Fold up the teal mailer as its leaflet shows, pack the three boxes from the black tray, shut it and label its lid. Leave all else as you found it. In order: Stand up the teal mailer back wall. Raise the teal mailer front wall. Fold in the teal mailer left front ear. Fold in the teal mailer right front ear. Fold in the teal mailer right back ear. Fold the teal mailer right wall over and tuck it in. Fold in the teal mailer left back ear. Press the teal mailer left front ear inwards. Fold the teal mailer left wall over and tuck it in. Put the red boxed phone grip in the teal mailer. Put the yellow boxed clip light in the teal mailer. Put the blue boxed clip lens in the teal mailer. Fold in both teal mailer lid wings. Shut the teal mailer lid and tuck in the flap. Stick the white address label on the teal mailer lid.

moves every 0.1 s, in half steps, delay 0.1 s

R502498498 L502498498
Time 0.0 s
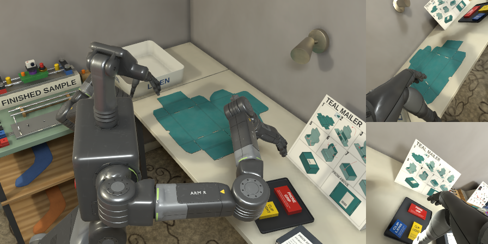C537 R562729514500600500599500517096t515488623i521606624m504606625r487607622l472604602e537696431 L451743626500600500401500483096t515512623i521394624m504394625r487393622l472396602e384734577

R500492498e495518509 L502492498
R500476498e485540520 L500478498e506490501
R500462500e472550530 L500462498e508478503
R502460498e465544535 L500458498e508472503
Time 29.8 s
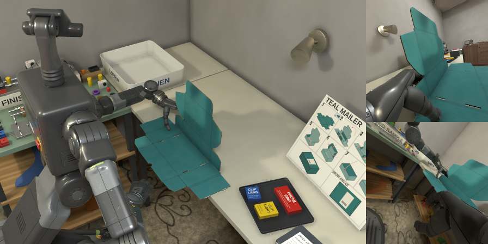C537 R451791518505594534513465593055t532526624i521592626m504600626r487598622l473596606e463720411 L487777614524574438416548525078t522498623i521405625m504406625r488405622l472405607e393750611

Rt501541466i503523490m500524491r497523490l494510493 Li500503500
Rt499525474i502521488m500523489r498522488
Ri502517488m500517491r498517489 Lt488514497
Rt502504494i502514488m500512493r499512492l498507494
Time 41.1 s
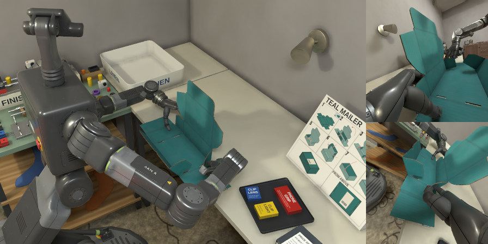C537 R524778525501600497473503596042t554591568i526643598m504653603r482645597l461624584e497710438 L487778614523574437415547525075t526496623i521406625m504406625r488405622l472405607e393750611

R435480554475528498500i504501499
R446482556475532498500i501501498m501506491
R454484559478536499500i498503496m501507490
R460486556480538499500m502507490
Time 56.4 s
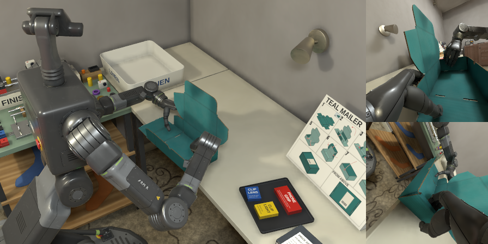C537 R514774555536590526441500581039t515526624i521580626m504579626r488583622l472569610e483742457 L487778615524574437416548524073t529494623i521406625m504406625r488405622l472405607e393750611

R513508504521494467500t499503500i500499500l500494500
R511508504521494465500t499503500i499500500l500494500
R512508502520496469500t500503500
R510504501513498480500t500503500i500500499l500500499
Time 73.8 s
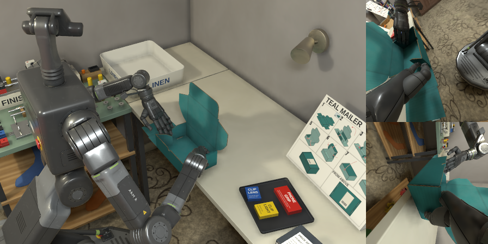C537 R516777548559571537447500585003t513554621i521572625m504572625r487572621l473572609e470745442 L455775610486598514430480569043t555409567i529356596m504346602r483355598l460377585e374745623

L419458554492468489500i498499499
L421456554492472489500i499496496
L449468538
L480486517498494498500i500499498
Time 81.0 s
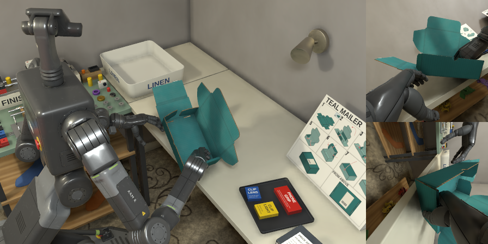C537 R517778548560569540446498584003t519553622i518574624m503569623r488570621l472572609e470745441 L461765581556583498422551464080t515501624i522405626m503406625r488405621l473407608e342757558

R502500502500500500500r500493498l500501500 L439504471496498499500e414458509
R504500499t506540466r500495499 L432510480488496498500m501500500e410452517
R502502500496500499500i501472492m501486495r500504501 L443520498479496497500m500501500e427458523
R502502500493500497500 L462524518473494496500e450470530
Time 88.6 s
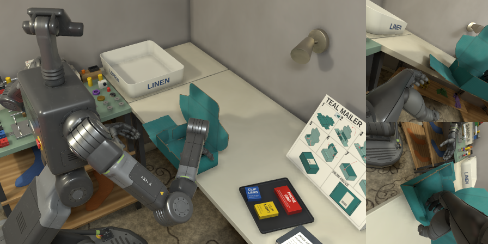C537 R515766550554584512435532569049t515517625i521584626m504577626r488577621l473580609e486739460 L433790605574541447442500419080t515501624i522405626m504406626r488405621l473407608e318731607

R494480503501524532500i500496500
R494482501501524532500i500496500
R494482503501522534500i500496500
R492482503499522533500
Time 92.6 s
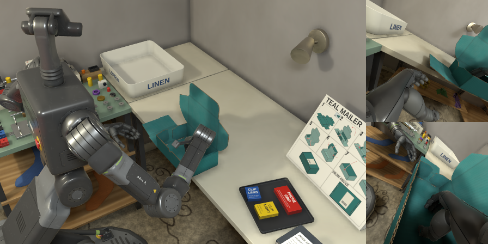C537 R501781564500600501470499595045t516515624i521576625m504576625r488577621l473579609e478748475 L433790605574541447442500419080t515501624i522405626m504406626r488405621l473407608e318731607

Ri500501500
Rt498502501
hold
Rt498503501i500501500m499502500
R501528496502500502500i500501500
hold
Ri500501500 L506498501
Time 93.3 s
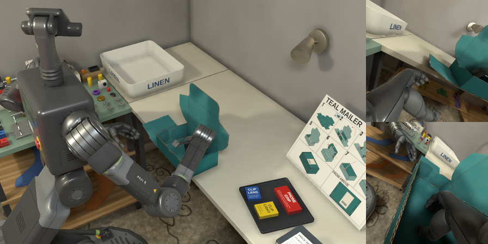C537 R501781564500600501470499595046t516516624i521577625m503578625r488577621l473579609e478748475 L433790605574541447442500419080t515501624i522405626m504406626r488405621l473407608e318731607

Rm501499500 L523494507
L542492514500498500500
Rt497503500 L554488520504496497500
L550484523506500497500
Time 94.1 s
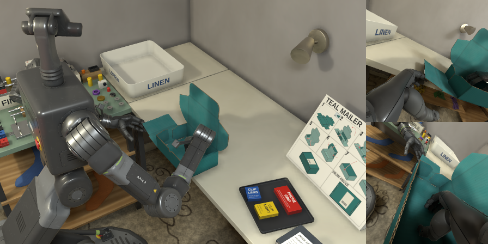C537 R501781564500600501470500595046t516516624i521577625m504577625r488577621l473579609e478748475 L443783610571541443436505423080t515501624i522405626m504406626r488405621l473407608e325730617

L509442505508540499500
R501528494 L512444500508540499500
L514448496508538497500i500500499
Rt495504499 L517446493510540497500i500500499
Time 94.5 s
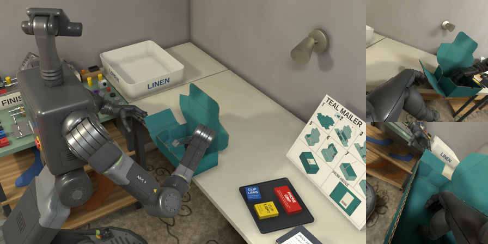C537 R501781564500600500470500595045t516516625i521577626m504577625r488577621l473579609e478748475 L443771610553544427417511446080t515501624i521406626m504406626r488405621l473407608e334712637

L524450484516536498500
L533454475522532499500
R501526496i501502499 L539462460528524498500
Rt495505499 L540472454534514497500
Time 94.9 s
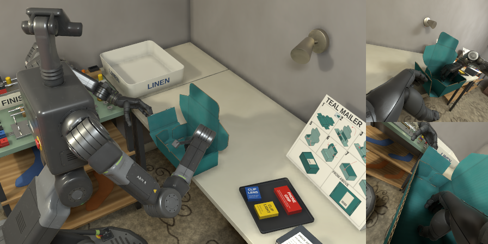C537 R501781564500600501470499595046t516516624i521577626m504577625r488577621l473579609e478748474 L446762607536552423407516467079t515501624i520407625m504406626r488405621l473407608e341703643

L541482449538504494500
Ri500499500 L539488448539498492500
Rt497504500i499500500 L537492446539494492500i502498501
R499526496t499508500i499496500m500498500 L533496447539490492500
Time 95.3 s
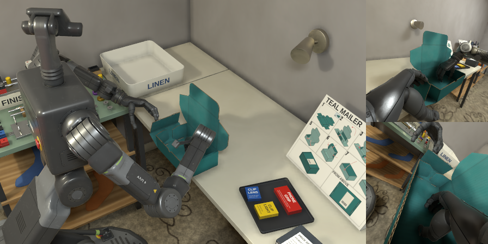C537 R501781564500600501470499596046t515516624i522578625m504577625r488577621l473579609e478748474 L453760597537568437407527475080t515501624i521406625m504406626r488405621l473407608e346703645

Rt500515498i499493499m500497499 L529500449537486492500i500500501
Rt501518497i500492499m500496499 L523504452535480491500i499501500
R500526498t500516498 L518508457531476491500e528562484
Rt500511499i500498500m500500501 L515510461529474490500
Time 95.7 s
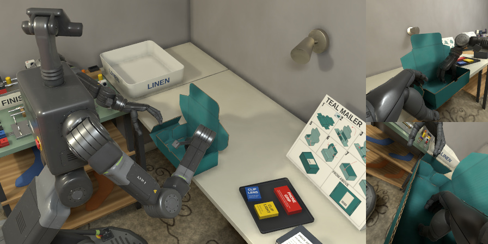C537 R501781563501600500470500595039t516519623i521572624m504574624r488577621l473579609e478748474 L458760589547579460412539474080t515501624i521405626m504406626r487405621l473407608e351711644

Rt499507500i500501501 L515514465529474492500
Rt499504500i500503501m500502501 L513516468530474496500
Rt499503501 L512520470528472500500
Rt499502501i500504501 L510520472527474502500
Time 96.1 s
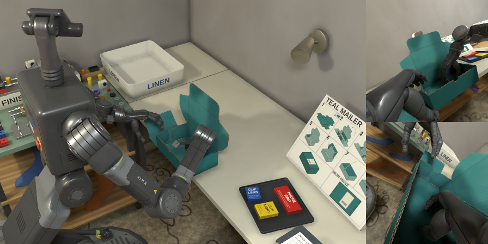C537 R501781563500600501470500595038t516518624i521570624m504573625r488577621l473579609e478748474 L461763582555582484419549467080t515501624i521406626m504406626r488405621l473407608e358725639

Rm500502500 L508514483518482501500
Rt499502500i500503500
Rm500501500 L504502501
Rt499502500
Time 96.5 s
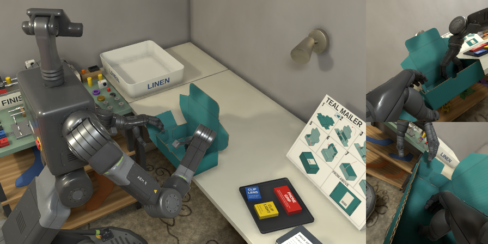C537 R501781564500600501470499595042t516517624i521573625m504575625r488577621l473579609e478748475 L462765580556583499422552464080t515501624i521406626m504406626r488405621l473407608e363736632

hold
Rt499502500 L508500503500500502500t500495500i500504500m500505500r500506500l500506501
Rm500501500 L522498509t500490500i500510500m500509500
L532496513501498504500t500493500i500502500m500501499l500501500
L537496515501498504500t501474498i500512500m500506499r500505500l499498499
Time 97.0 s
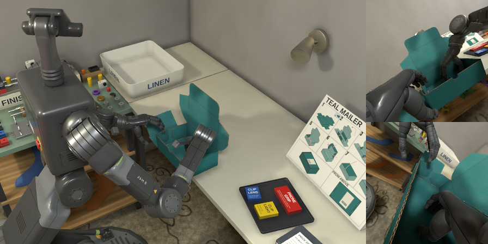C537 R501781564500600501470499595043t516516624i521574625m504575625r488577621l473579609e478748475 L464765581555583499422551464067t515494625i521412626m504412626r488410621l474415610e365736632

R499528496t499505500 L534496513501498506500t500498500i500502500m500503500r500505500l499498499e531494506
Rt499507500i500500501m500499500 L535496515i500503500m500504500
L534500511505496509500l499497499
Rt499507500i500499500 L533506503511492519500l499497499
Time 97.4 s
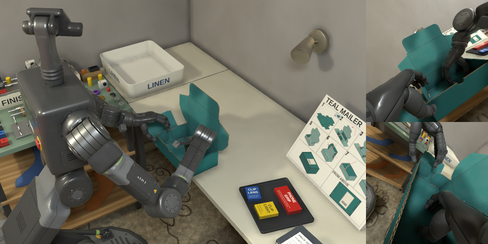C537 R501781564500600501470499595043t516517624i521574625m504575625r488577621l473579609e478748474 L470764584553585500421549464058t515488625i521416626m504415625r488415621l473417611e370735633

Rt499506500 L529510494516488526500
Rt499505500i500501500m500501500 L526514486519488532500l499496499
Rt499504500 L522516485519490536500
Rt499503500i500501500 L522516485518492538500t500498500e590510465
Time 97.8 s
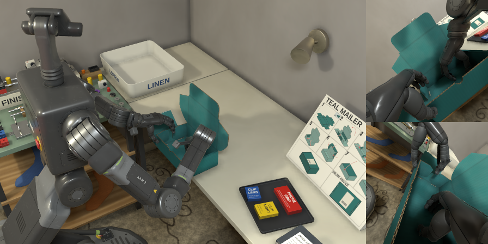C537 R501781564500600501470499595043t516517624i521574625m504575625r488577621l473579609e478748474 L474766583537592513416539463062t515492624i521416626m504415625r488415621l473416611e382739629

L522520485516494540500
Rt499502501 L522524483512500541500t501497500
Rt499505500 L518526485508506539500
Rt499508500i500499500m500499500 L513528494504512538500l499497499
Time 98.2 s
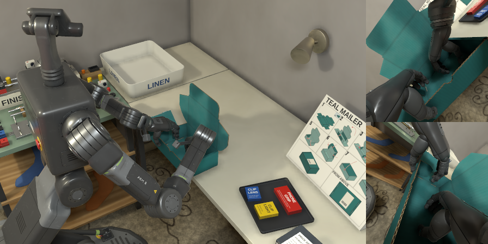C537 R501781564500600501470499595043t517517623i521574625m504576625r488577621l473579609e478748474 L477771580511597523409519464061t515492624i521416626m504415625r488415621l473415610e398740622

Ri500498500 L507524503498520531500
Rt499508500 L497514510495530519500t500498500
Rt499507500i500498500 L492506513491538509500l500498499
Rt499505500i500499500 L488500514488540504500
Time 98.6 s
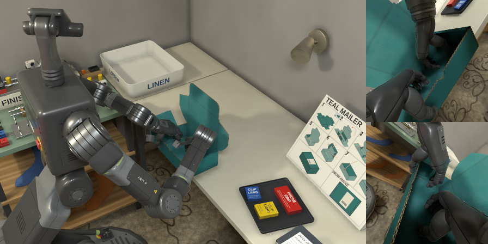C537 R501781564500600501470499595042t517518623i521575625m504575625r488577621l473579609e478748474 L477775580497598522402502478060t516491624i521416626m504415625r488415621l473415610e402738622

Rt499504500m500501500 L486500512488540502500
R498528498t499503500i500500501 L483498511488540502500e457464549
L483500511488540504500t499499500l499497499
Rt499502501i500501501 L485498510488540504500t499501500l499496499
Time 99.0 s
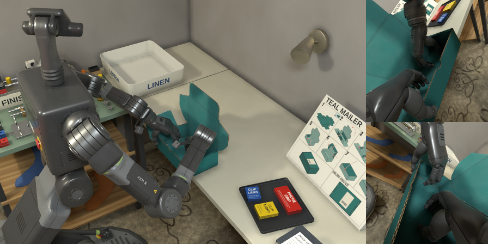C537 R501781564500600501470499595043t517517623i521574625m504576625r488577621l473579609e478748474 L473774581500599515400499505059t515489624i521416626m504415625r488415621l473416611e394733631

Ri500502500 L490500514491542505500l499497499
L496498517493542505500l499496499
L501500520493540505500t500501500
L503498520493540505500
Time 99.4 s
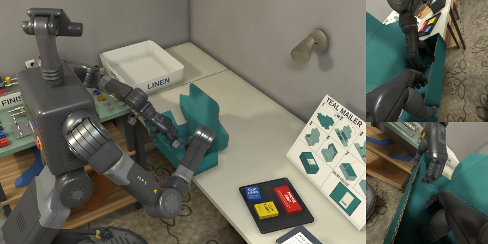C537 R501781564500600501470499595043t517516624i521574625m504576625r488577621l473579609e478748474 L471774584500600509406497533060t515490624i521416626m504415625r488415621l473415610e389725638

L503500518494532503500
Rt499503500 L504498512496518503500
Ll500498499
Rt499504500 L504500499
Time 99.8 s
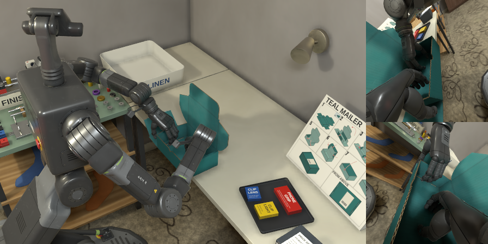C537 R501781564500600501470499595043t517516624i521574625m504576625r488577621l473579609e478748475 L471774587500600506413497549060t515491624i521416626m504415625r488415621l473413610e388720641

Ri500501500 L504502499500500500500
Rt499505500 L504502501500504500500t500497500i500501500m500503500r500503500
L510500511498516502500t500495500i500504499m500505500r500505500l499499499
Rt499506500i500500501 L515498522497530505500m500505500r500505500l499499499
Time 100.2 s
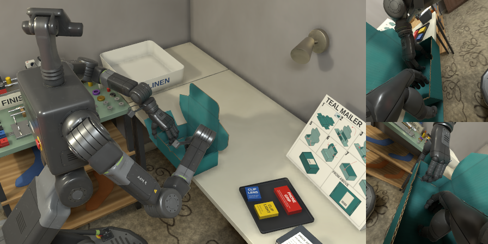C537 R501781564500600501470499595043t517517624i521574625m504576625r488577621l473579609e478748474 L472774586500600506414497551058t515489624i521416626m504417625r488417621l473415610e388720641

Ri500499500m500499500 L523498531497540505500t500496500i500505500m500505500r500505500l499499499
Rt499507500 L523498531496542501500t500496500i500505500m500505500r500505500l499497498
Rt499506500 L524498527503538492500t500496500i500505500m500505500r500505500l499497498
Rt499504500i500501500m500501500 L522500525510530482500t500496500i500505500m500505500r500505500l499492498
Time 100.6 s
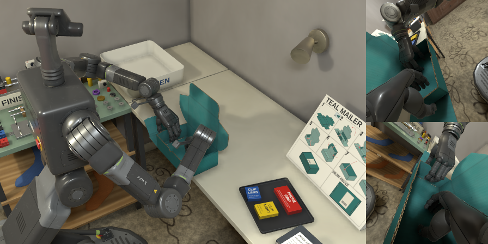C537 R501781564500600501470499595043t517517624i521574625m504575625r488577621l473579609e478748474 L475774592500600504429497571046t515484624i521423625m504423625r488423621l473418611e391715643

L519502519516522473500t500496500i500505500m500505500r500505500
Rt499503501 L517504518520516469500t500496500i500504500m500505500r500505500
Rt499505500 L514506512521512467500t500496500i500505500m500505500r500505500
Rt499507500i500499500m500499500 L512506510521510467500t500496500i500504500m500505500r500505500
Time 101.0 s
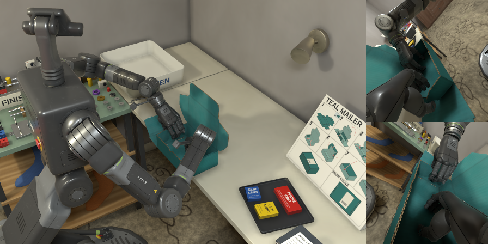C537 R501781564500600501470499595043t517517624i521574625m504576625r488577621l473579609e478748474 L479774596519597514440500580036t515480624i521428625m504430625r488429621l472410609e390715643

Rt499509500i500498500 L512506510523510466500t500496500i500504500m500505500r500505500
L511506508523508466500t500496500i500505500m500505500r500505500
Rt499508500i500499500 L509506509525508466500t500496500m500505500r500505500
Rt499506500 L508506511525506466500t500496500i500505500m500505500r500505500
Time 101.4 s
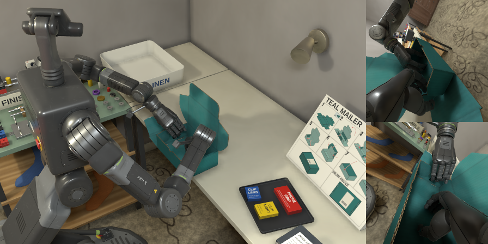C537 R501781564500600501470499595042t517517624i521574625m504575625r488577621l473579609e478748474 L482775598541587527445500584025t515475625i521434625m504436625r488436621l472410609e385718643

Rt499504500i500501500m500501500 L507506509525506466500t500496500i500505500m500505500r500505500
Rt499503500 L507506509524506470500t500495500i500505500m500505500r500505500
L507504505517504479500t500496500i500505500m500505500r500505500
Rt498502501i500502501 Lt500496500i500505500m500505500r500505500
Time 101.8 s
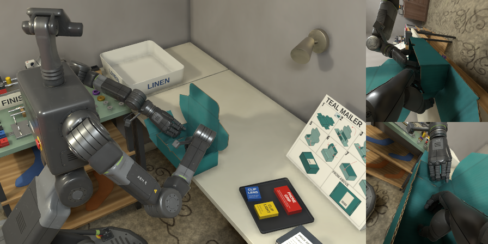C537 R501781564500600501470500595043t517517624i521574625m504576625r488577621l473579609e478748474 L483775600559571537449498586014t515470625i521440625m504442625r488442622l472410609e378723641

Lt500495500i500505500m500505500r500505500
Li500505500m500505500r500505500
Lt499495500i500505500
Lt500491497i500505498m500503498r500502499
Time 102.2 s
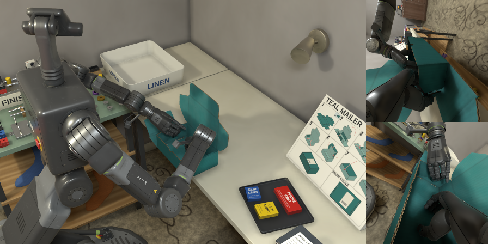C537 R501781564500600501470499595043t517517624i521573625m504576625r488577621l473579609e478748474 L484775600561569539449497586005t515466625i521446626m504448626r488447622l472410609e377725640

Lt503469485i499515492m500508495r501505498l501501500
Lt507454470i498523486m501513492r501508496l501502501
Lt509452465i498524485m501516490r501510495l500503501
Li498525485m502517490l500503501
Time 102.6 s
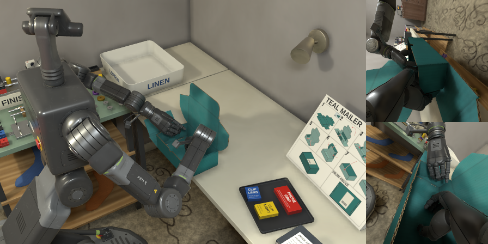C537 R501781564500600501470499595043t517517624i521573625m504576625r488577621l473579609e478748475 L484775600561569538449497586000t515461623i521450624m503447625r488446622l472411609e377725640

Rt499501500 Lt509454467i498526485m503518490
Ll501501500
Li498527484
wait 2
Ri500503500 Ll501501500
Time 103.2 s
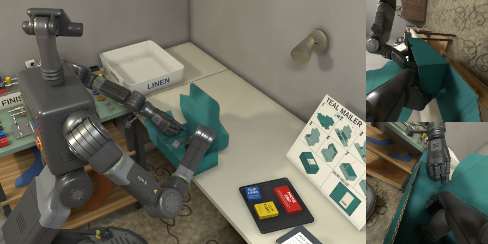C537 R501781564500600501470499595043t517517624i521574625m504576625r488577621l473579609e478748474 L484775600561569538449497586000t515460623i521450624m504448625r487447622l472415610e378725640

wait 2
L501504506t507459473i498522487m502516490
Rt499503500i500501500 L501510506t505465480i499519490m502514492r502508496
Rt499504500 L501514506t504471486i499515493m501512494r502507497
L503520508t504476489i499512495m502510495r501506497l500499500
Rt499506500i500500501 L503522510t504478490i500511495r501505498
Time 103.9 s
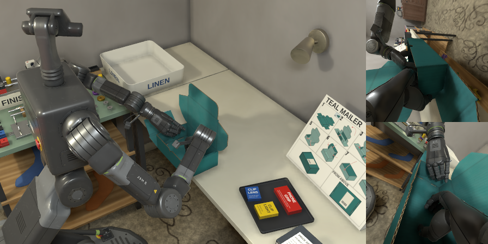C537 R501781564500600501470499595043t516517623i521574625m504576625r488577621l473579609e478748474 L484776599562569538450497586000t514461623i519450624m501448625r488447621l472415610e377725640

Ri500499500 L503526510t504479491i501510495m504509495r501504498
L503530510t504480492i501509496m503508496l501499500
Rt499504500i500500501 L503534510i501508497m501506498r500502499
Ri500501500 L503536510t504480492i500507497l501499500
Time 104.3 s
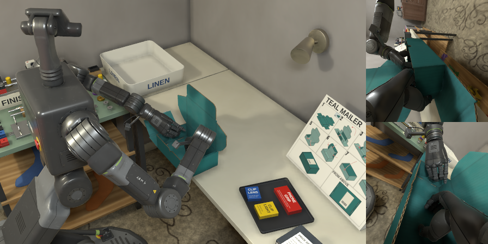C537 R501781564500600501470499595043t516517623i521574625m504576625r488577621l473579609e478748474 L484777599562568538449498586000t513462623i521450624m505449625r488448621l472413610e377726639

Rt499503500 L501532510t506481493m500505498r500501500l500498499
Rt499503500 L501526508m501506497
Rt499502501 L501524508t506482493
Rt499505500i500500501 Li500507497r500503499
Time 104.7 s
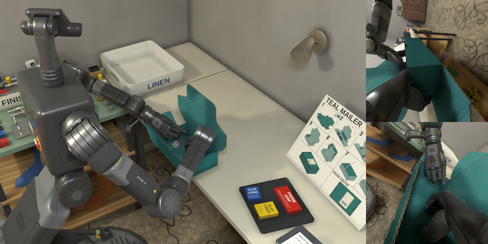C537 R501781564500600501470499595043t516517623i521574625m504576625r488577621l473579609e478748475 L484779599562568538449498586000t511462623i520450624m504448625r488447622l472413610e377727638

Rt499508500i500499500m500499500 Lr500502499l500497499
Lm500505498
Rt499506500 L499522508t506483494i500506498
Rt499505500i500500501 L499526508t506484495i500505498
Rt499503501m500501501 L501532508t506486495
Ri500501501 L501536508i499505498m501504498
